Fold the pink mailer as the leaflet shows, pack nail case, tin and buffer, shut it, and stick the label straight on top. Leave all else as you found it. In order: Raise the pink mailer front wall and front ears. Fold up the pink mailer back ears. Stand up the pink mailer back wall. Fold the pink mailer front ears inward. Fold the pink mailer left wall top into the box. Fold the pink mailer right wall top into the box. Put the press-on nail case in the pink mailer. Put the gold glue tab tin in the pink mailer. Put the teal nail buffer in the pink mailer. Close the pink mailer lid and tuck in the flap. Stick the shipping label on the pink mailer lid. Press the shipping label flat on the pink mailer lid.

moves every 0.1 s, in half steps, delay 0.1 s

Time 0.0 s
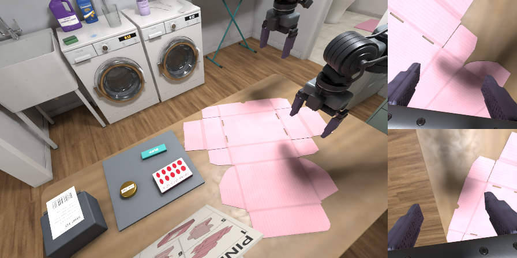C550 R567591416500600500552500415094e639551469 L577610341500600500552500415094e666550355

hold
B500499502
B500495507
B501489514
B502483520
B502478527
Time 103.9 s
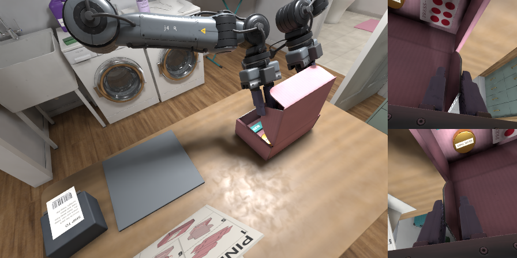C550 R545599345522583448593499537032e447533352 L586599370537583458574500567032e626529456

R502502498500492500500 L500500500498506500500
R502504498494462500500e481466467 L494504500496532496500
R500506498488430500500 L490506500494562492500e557430476
R496504496490414500500 L498504504496580492500
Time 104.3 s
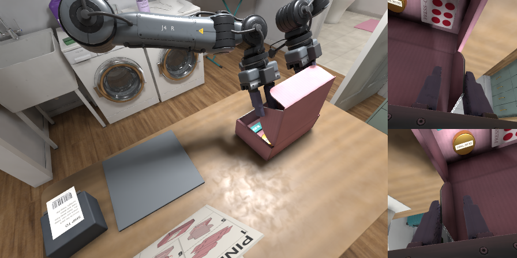C550 R545599345528582450588500548034e446531349 L585599370533582453581500558034e630524453

R490506504496408504500 L499504514502588492500
R488504504498406508500e457436464 L503502514504590492500
R488500498496406508500e477434461 L504500510504594494500
R488500494496406508500e495440462 L508500508506596494500
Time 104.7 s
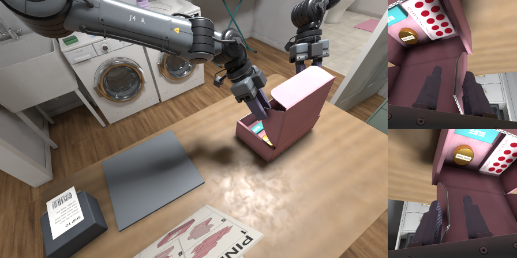C550 R544600345551580470545505589034e435516339 L585600372508580441600495506034e642509456

R488500494498406508500e513448464 L510500506506594494500
R490500490498406508500e535456465 L512500502506592494500
R494498488498414512500e561460462 L512500500510584494500
R500500488499446538500 L510500496537554485500
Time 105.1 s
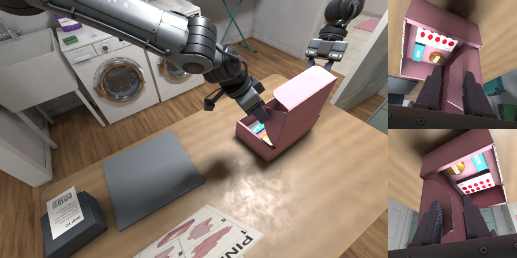C550 R541600343554584512466509594034e438504332 L587600374468583455572491431034e647497453

R502500488495478568500 L508498492561522470500
R505496486493492580500 L508496488570506461500
R504496488491496576500 L506498492566502460500e406482330
R500508500492498550500 L498508498543502474500
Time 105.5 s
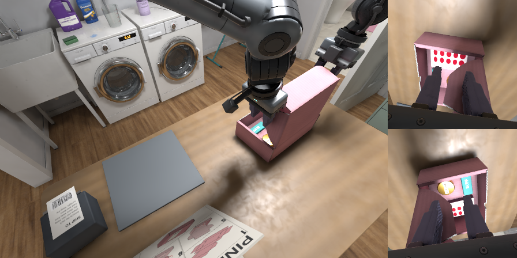C550 R540600341518596521443493582034e468498325 L590600373473596492552508415034e639491426

R496522512 L490522508
R489530522496500502500 L481532519500500496500
R489526524492500496500 L479528519492500496500
R487530528488500494500 L479528523488500492500
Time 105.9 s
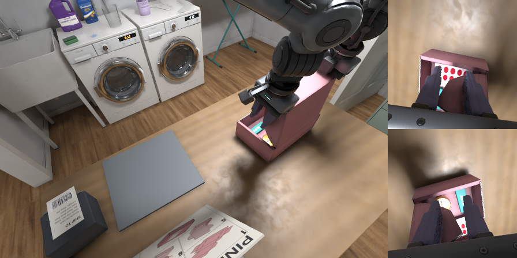C550 R539603342490598517446481582034e483498328 L590603375489598516554519418034e630491413

R483534531484500493500e482514501 L477532529486500489500
R481538535484500493500 L475538533486500489500
R481542537484498493500 L475542535486500487500
R483542533482498493500 L477542533486500487500
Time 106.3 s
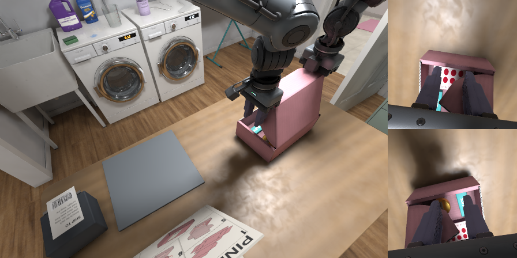C550 R536607347499600504446496584034e475501328 L586607379497600503555504416034e633494417

R487538530482500491500 L481538527486500489500
R489536524484500491500 L483538519486500489500
R489534520486500493500 L483536517486498489500
R496520512490500496500 L488522510490498494500
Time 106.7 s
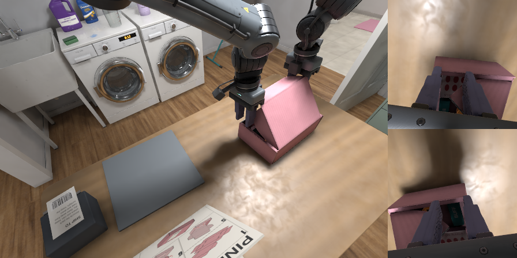C550 R532616353506599491446511583034e471507330 L582616386506599491554489417034e632501420

hold
R504500500 L496502498
hold
L498498500502500502535
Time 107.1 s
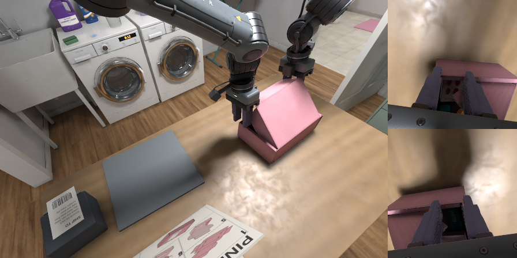C550 R531618355508599487446515583034e470509331 L581618387509599487554484418034e631503420

L510470502506500504500e514474501
L522434503510500506500e528448505
L526416491512498506500e530440505
L517420479512498508500e518446497
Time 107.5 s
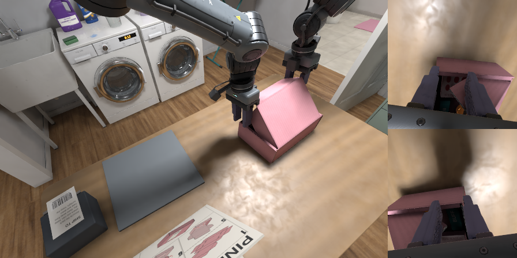C550 R531618355508599487446515583034e470508331 L583611388506599491555489417048e634497421

L485442461512498508500
L454468450512498506500
L432488445512498508500
L428500447512498508500
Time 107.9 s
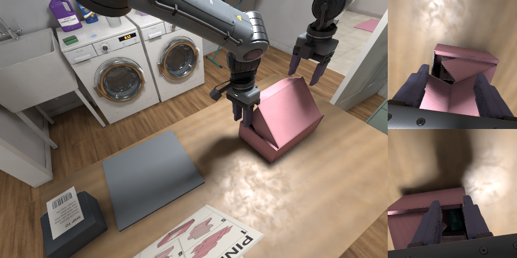C550 R531618355509599487446516583034e471508331 L581598380500600500556500417069e633490415

L426506449514498507500
L428506449512498506500e430512441
L453520470506500506500
R498500498 L484534493502500502500
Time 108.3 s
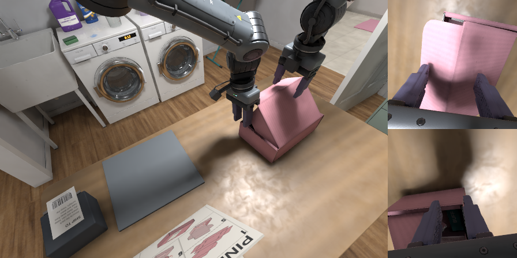C550 R531618355508599487446516583034e471509331 L564598368494599509557511419069e618493402

R486492489 L498530504496500498500
R467480477e463474483 L498516502490500494495
R439474464e439462478 L498516504484500489500
R416474459e415460481 L498518504480500487490
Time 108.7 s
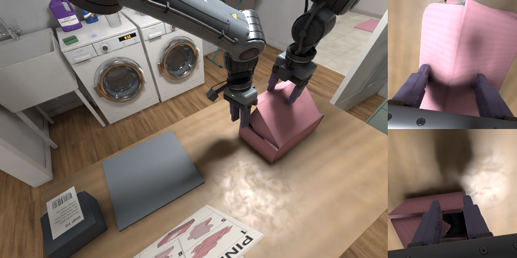C550 R528616352508599487446516583034e467506329 L562604368495600507557508418069e615497401

R403478460496500498500e396460488 L498518502479500485500
R403480464492498494500e388460500 L500514500479500485493
R401482468492498494500e381460512 L502512498479500485500
R399482470490500494516e377460523 L504510498481500485492
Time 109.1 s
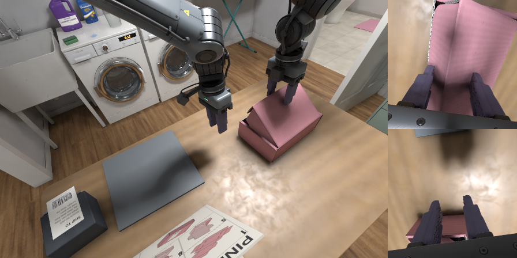C550 R510611344510598485446518582034e445497326 L562607368505600493557491419054e614499401

R399484472488498492500e368470545 L506508494482500487500
R399486472490498492500e366474563 L504506494484500489497
R397490468490498494500e381472570 L504504496488500492500
R399496462488498492500e399468570 L502506498492500494504
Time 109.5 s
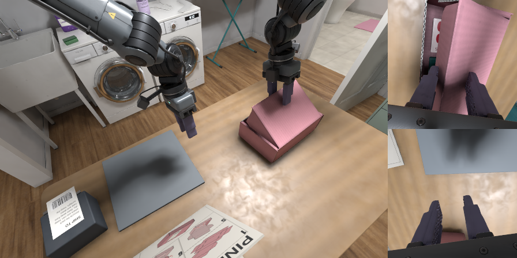C550 R485607337516596477446528580041e416490336 L563608367516596477555472421043e612500401

R401502462488498492500e419470565 L500514504490500494500
R399504460488498494500e438466554 L496522510486500491509
R402504458488498492500 L494528512486500489500
R402504458488498492500 L492530512488500490510
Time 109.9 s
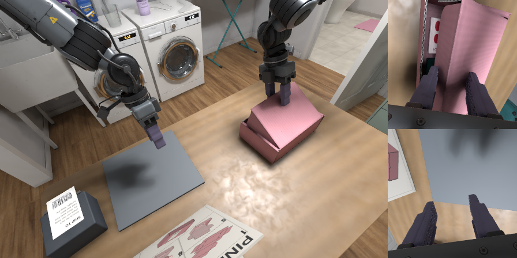C550 R462607329522593469447537576050e398482350 L562611367521593469554462424047e609503400

R401506460490498494500 L494524512502500502500
R401506460490498494500 L494516512519500515503
R403506460488498492500 L496512512529500519500e518486503
R401506460488500492500 L494512510531500521500e514488503
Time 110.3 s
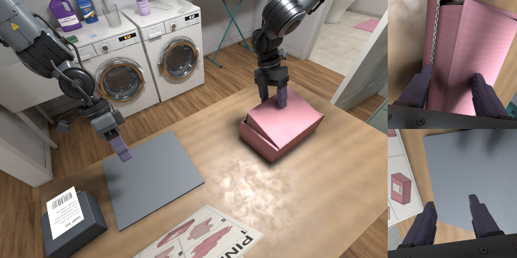C550 R440608319527589462448546572050e391477358 L561616370521593471554464424061e608506401

R401506460490500494500 L494512508531500521500e514492505
R406506458490498494500 L496512506531500521500e508498504
R404506458488498492500 L498512504531500521500e504500502
R401506460488498492500e510534494 L500510502529500521500
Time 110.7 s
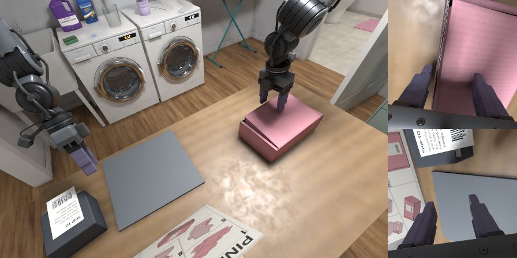C550 R421609311532584456450554568050e390478359 L559618372507599490557488419061e610505402

R399506460490500494500 L500510502525500519500
R405506464490500494500 L500510500519500515500
R443502474 L500508500512500508500
R480500493
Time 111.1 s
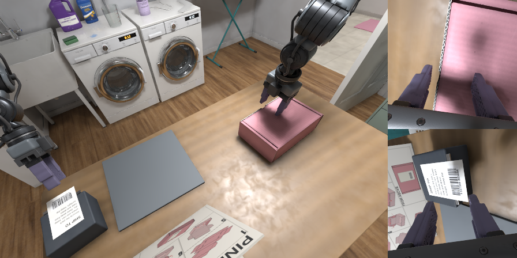C550 R396611301539577450454563562050e393488357 L559620372491599512557515419060e609506402

hold
hold
R504524488 L500460506
R511548478 L508422508502500500460
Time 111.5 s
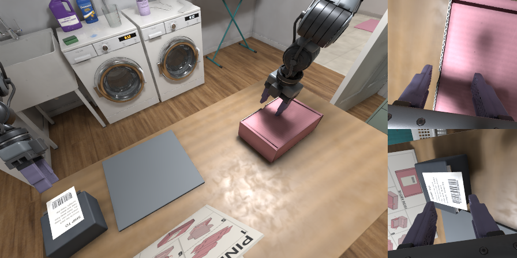C550 R394611301539577449454564561050e394490357 L559620372490599514557517419060e609506401

R521550477 L548436498500500500460
R515536479 L580474489500500500460e545464518
R511518482 L597496484502500500460
R511502486 L601504480500500500461
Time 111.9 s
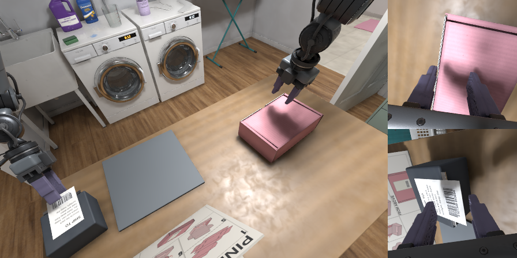C550 R397620296539577449454564561050e400502357 L569608372490599514557517419039e619497404

R506488488 L603508482500500500500
R504482492 L597508484
R504476492 L558506490
R506474490 L518502497
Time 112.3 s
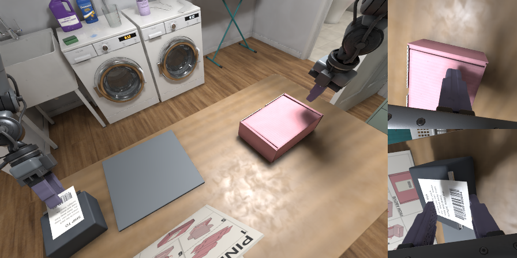C550 R398618293539577449454564561050e399499355 L591609368490598514557518419000e625494408

R509476486
R509482486498500500480
R502496496
R496508510500500500460
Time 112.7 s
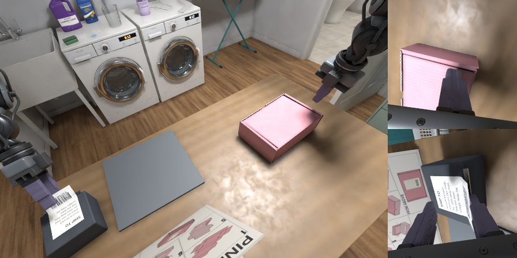C550 R400613291538577449454564561050e397493354 L593610367490598514557517419000e625494409

R491514516
R489514514500500500465
R492512510
R496508508
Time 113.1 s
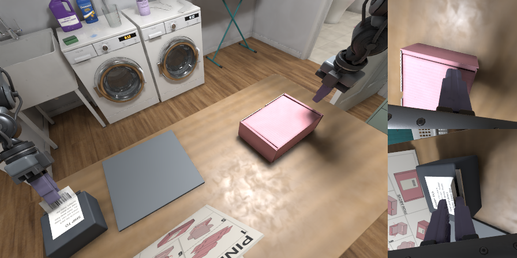C550 R398616293538577449454564561005e398496355 L593610367490598514557517419000e625494409

R498504502
hold
hold
R504474494
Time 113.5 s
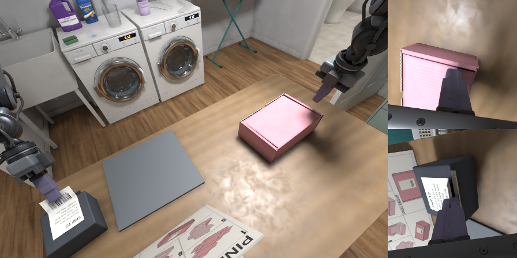C550 R398617294539576448454564561000e398498356 L593610367490598514557517419000e625494409

R509446486
R517430475
R523430477
R530424491
